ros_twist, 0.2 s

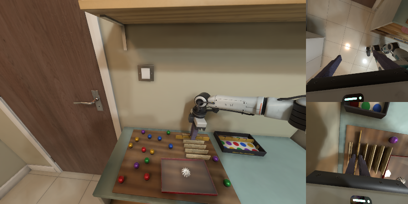R 474 -414 34, 0 0 -100, -90 44 0, 14. L 271 400 196, 0 0 -100, 0 -100 0, 128. Base. Head -21 30. Camera 154 -32 530, 81 -31 -50, -36 -93 0

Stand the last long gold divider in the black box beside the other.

right_twist: {linear: {x: 0.000, y: 0.000, z: 0.002}, angular: {x: 0.00, y: 0.00, z: 0.00}}
right_gripper: {position: 0.009}
left_twist: {linear: {x: 0.000, y: 0.000, z: 0.000}, angular: {x: 0.00, y: 0.00, z: 0.00}}
left_gripper: {position: 0.128}
cmd_vel: {linear: {x: 0.000, y: 0.000}, angular: {z: 0.00}}
head: {pan: 0.00, tilt: 0.00}
